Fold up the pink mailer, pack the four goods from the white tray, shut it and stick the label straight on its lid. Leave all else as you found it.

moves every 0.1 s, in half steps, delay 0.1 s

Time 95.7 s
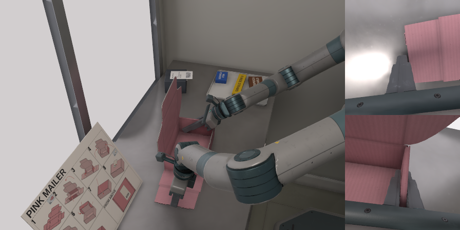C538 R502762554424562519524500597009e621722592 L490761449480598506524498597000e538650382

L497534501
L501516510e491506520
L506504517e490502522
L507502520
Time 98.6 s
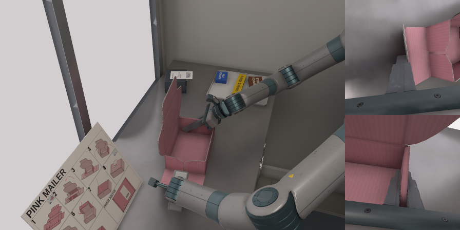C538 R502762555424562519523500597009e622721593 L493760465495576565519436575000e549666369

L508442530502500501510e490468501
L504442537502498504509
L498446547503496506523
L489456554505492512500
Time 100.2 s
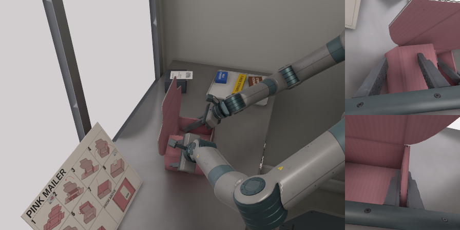C538 R502762555424562519524500597009e622721593 L491745497461567563520439577067e544670379

L479530500470480540488
L481530489464482542500e498556552
L485530486462486541488
L488534488456488539500
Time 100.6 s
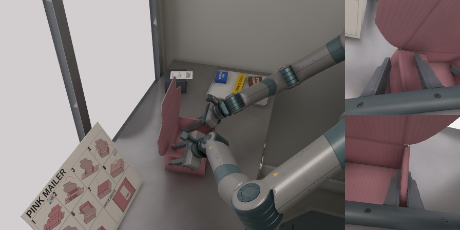C538 R502762555424563519524500597009e621721593 L487750499439564546523459588042e544684388

L493540492453492537492
L497548498447494532500
L499542502449496524497e483526585
L500532500461498515500e484512563
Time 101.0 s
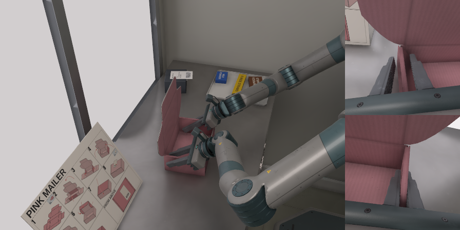C538 R502762555424563518524500597009e621721593 L486754498426560530525483595034e543689397

L499516495480498507496
L497504489492500502500
L497498485496500500483
L497498485
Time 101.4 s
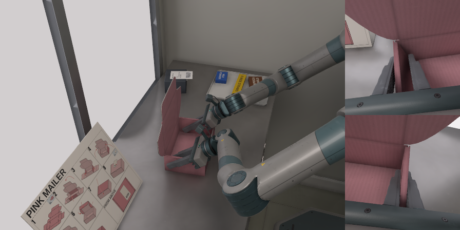C538 R502762555424563518523500597009e621721593 L486758498422559521525499597025e541691404

L496498486496500500490
L496500491495500501490
L497502494495500501491
L499502495495498501492
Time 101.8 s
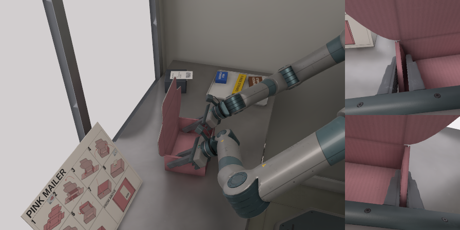C538 R502762555424562518523500597009e621721593 L486757497422559521525498597017e542690403

L499502495496498500492
hold
L499502495497500501493
L500502496496500502493
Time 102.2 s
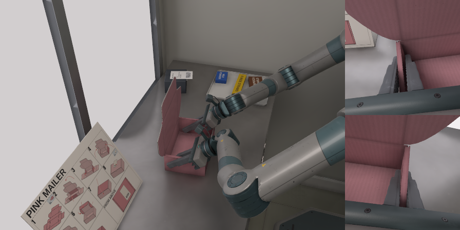C538 R502762555424563518524500597009e621721593 L486757497422559520524498597014e541691403

L501502498497500501495
L501502498497502501495
L501504498498502499495
hold
hold
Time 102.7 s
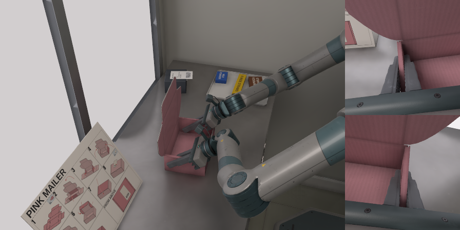C538 R502762555424563518524500597009e621721593 L486757497422559520524499597009e541691403

L501508498499502502504
L501516498500502500500
L501526498
L503534499
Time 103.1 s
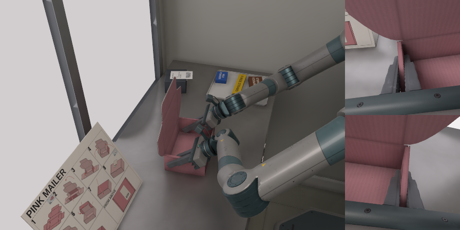C538 R502762555424563518524500597009e621721592 L486757497422559519524500597009e541691403

L503542499
L501548498e508520509
L501552498e507520511
L501552498
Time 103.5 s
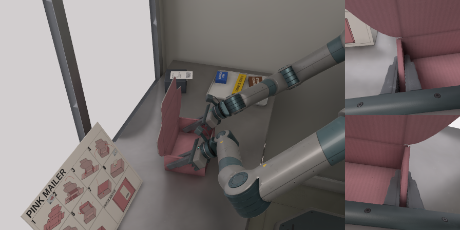C538 R502762555425563519524500597009e621721592 L486760497422560519524500597010e542692404

L501544498
hold
hold
hold
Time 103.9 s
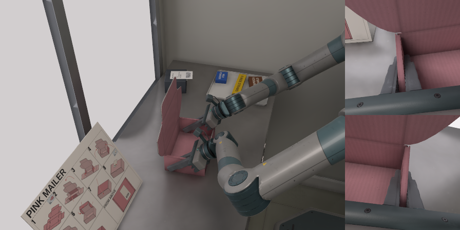C538 R502762555425563519524500597009e621721592 L486762497424562519524500597010e541691405

hold
R498494503 L497508498
R498484503503500511525 L497486498501500510525
R498482503 L497480498
R500484504 L498478499
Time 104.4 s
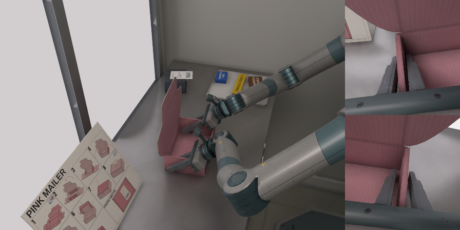C538 R501761555424562519525500597034e622722593 L486762497424562519524500597035e541691404

R502488501 L501482498
R507482500 L508480498502500504500
R530456492499500495500 L532454493499500495500e491474488
R555424486497500485500 L558422488497500485500e484452477
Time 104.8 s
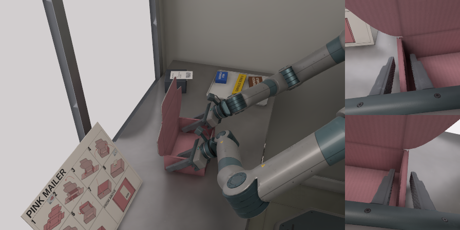C538 R502758555422560519524500597034e623722593 L487758496423560519524500597035e542691403

R575394479494500478500 L580394482494500478500e477432473
R587390481494500474500 L588388472492502474506e478426466
R600410519494500474500 L572408440482514471500e489414440
R612440563494500474522 L549434404471526470500e502402409
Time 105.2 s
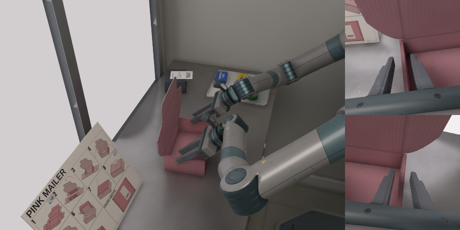C538 R513744552429568518524500597034e621718597 L498743493430569518525500597041e539683399

R621468598495500476500 L529454374464536467500e516392385
R626482613495500476540 L524460363462540466500e527390382
R625492615495500476540 L524460359462542466500
R622496613495500476533 L523462365464540467500
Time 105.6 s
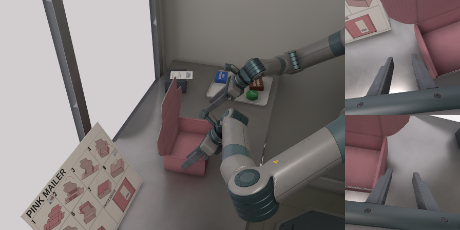C538 R535738569440579515524500597073e633711615 L503735471448584514547514587041e542662378

R622502613495500476500e607444595 L518474402475530476500
R622504613495500476500e614436594 L511484446
R623506615493500475500 L504494481494506494500
R624506616493500475500 L502498497
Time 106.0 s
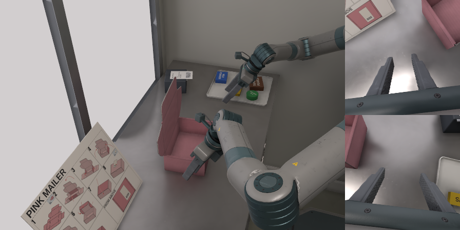C538 R552738585449585513524500597078e647704626 L505731458459591511559517579041e547655369

R625504615494500478500
R626504613494500478500
R622506608494500478500
R614512603494500478500
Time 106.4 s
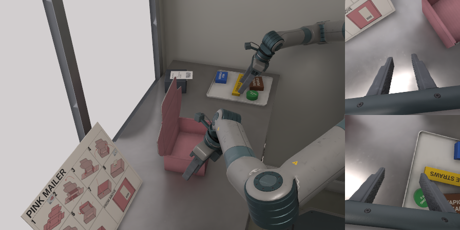C538 R571739603460591509523501597078e668691639 L505731458459591510559518579041e547655369

R501498498500500500500 L503496502
hold
L502498504
hold
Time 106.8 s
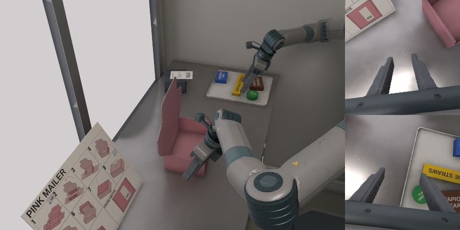C538 R572739603460591509524501597078e671689640 L505731458459591510559518579041e546655369

hold
R495496493 L514484515514526499540
R489496487 L527470529526554499500
R484494479 L536456537538574499500
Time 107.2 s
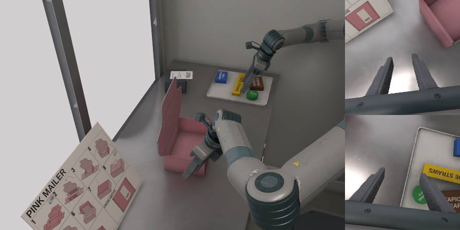C538 R571739602460591509523501597078e671689640 L506731460461591516564515575058e547655369

R484492477 L542450539542580499500
R485492478 L540450535542576499500e554470439
R486494480 L538452534539572500500
R489496487 L535454532538566499500
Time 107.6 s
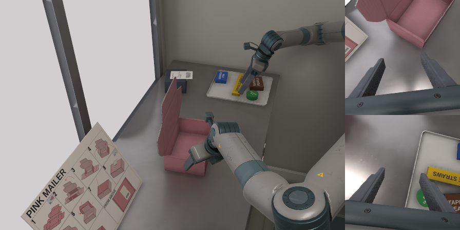C538 R568738599460591509523501597078e666692638 L512724466477584549590501543081e557651356

R493498492 L534456529537562501500
L533456526535562500500e511530493
L538454527537566501500e501550505
L544450528538572499500e489560519
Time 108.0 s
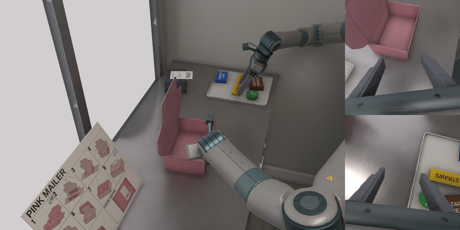C538 R567738597460591509524501597078e663693637 L517717470498573569600495508081e561650352

L550446529542578499500
L554442527545580498500
L545450522538566499500
L530466513526542499500
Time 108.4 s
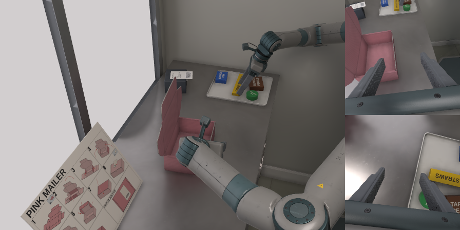C538 R567738597460591509523501597078e663693637 L525709475531556577593497465081e558659356

hold
hold
hold
R503498499
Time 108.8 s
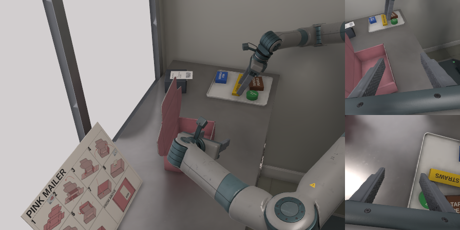C538 R567738597460591509523501597078e663693637 L527706476541549577588500453081e555663360

hold
hold
L503500499
hold
hold
L503500499
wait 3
B500501501
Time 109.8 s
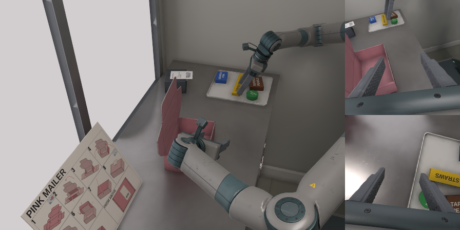C538 R567738597460591509523501597078e663693637 L527707475541549577588500453081e556663360

B501510501
B502525500
B502541499
B503552499
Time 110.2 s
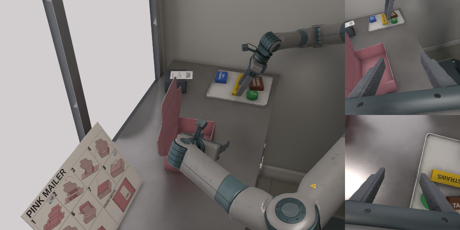C538 R566739594460591508523502597078e661693633 L526706473541550576588500453081e554663356

B503557500
B504556500
B503549500
L505496507 B502538500
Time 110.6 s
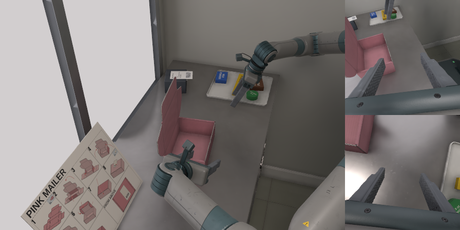C538 R556738571460591509523501597078e652693613 L516707450541549577588500453081e545663335

B501522500
hold
hold
hold
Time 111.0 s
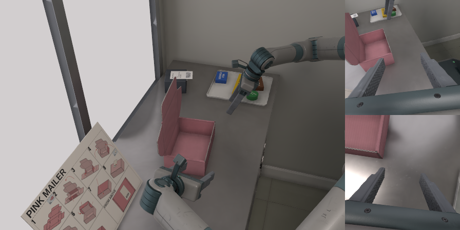C538 R552738562460591509524500597078e649693603 L512707440541549577588500453081e540663325

hold
hold
hold
hold
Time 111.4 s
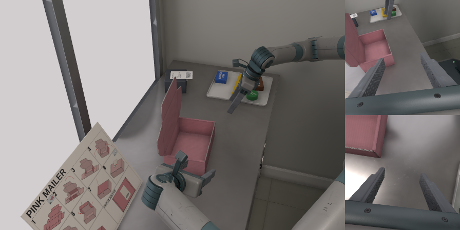C538 R552738563460591509523501597078e648693603 L512707442541549577588500453081e540663326

hold
hold
hold
hold
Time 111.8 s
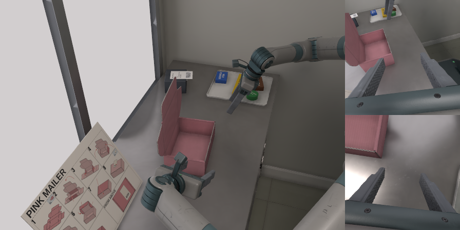C538 R552738563460591509523501597078e648693603 L512707441541549577588500453081e540663326

hold
R528500539501490498500
R553502580500478496500
R576502616501470494500
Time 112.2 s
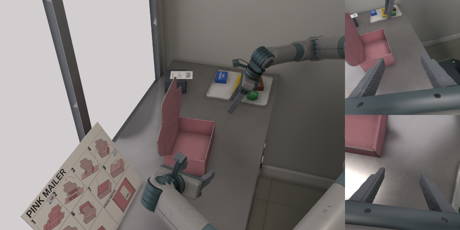C538 R553738565461592508521500598078e649693603 L512707441541549577588500453081e540663326

R584500625500466493500
R585500628500466493500
R583500627500466493500
R582500626501466494500
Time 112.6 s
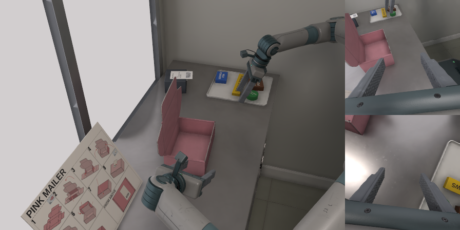C538 R567739585464593501502500600078e670675611 L512706441541549577588500453081e540663326

R583500624501466494500
R581502623501466494500
R577510614501468494500
R562540592500474496500
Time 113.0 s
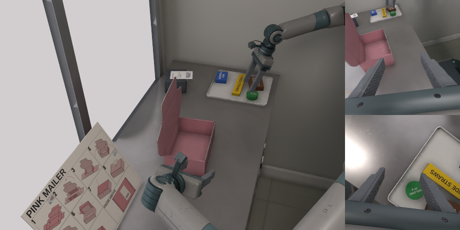C538 R581740608468595493481500598078e685654613 L512706441541549577588500453081e540663326

R543568565502482497500
R526564536
R512538516
hold
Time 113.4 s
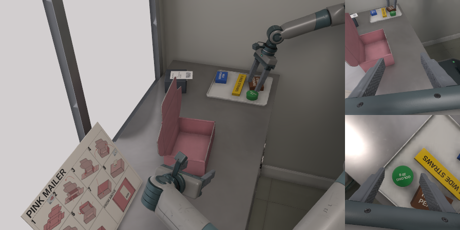C538 R587749617470595491473501596078e686654613 L512707441541549577588500453081e540663326

hold
hold
hold
hold
hold
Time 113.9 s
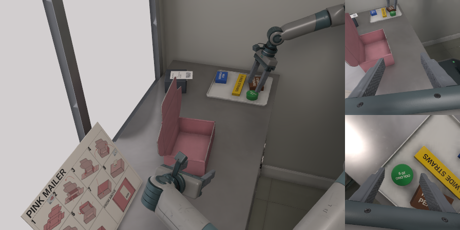C538 R587750617470595492473500596078e686655612 L512707441541549577588500453081e540663326

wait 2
R501524498500498500500
R503552499
R503570499
R502566501500500500497
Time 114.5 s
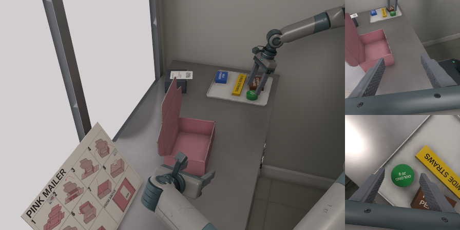C538 R587755617470595491472500596078e685657612 L512707441541549577588500453081e540663326

R501548498
R503532499500500500497
hold
R503506499500500500497
